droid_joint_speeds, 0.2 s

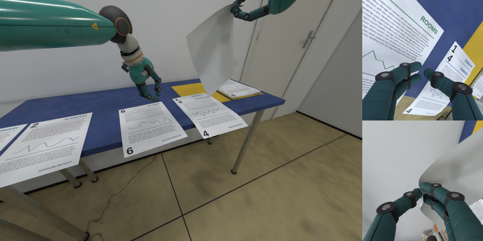R joints 82 68 -69 82 -25 11 -65, 709 -179 1110, 73 66 -17, -12 -12 -98, 0, tips 0 -9 147, 12 5 148, -12 5 148. L joints 72 36 -53 70 -118 66 12, 646 100 844, 36 -24 -90, 77 -48 43, 3, tips 0 11 145, 12 -10 147, -12 -10 147. Torso joints 469. Base. Head 0 35. Camera 196 0 1036, 82 0 -57, 0 -100 0

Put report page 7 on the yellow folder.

[0.26, -0.66, -0.06, -0.97, -0.08, 0.24, -0.01, 1.00, 0.000, 0.000, 0.000, 0.000, 0.000, 0.000, 0.000, 0.000, 0.000, 0.00, 0.00, 0.00, 0.00, 0.00, 0.00, 0.00, 0.97, 0.000, 0.000, 0.000, 0.000, 0.000, 0.000, 0.000, 0.000, 0.000, 0.000, 0.000, 0.000, 0.00, 0.00, 0.00]
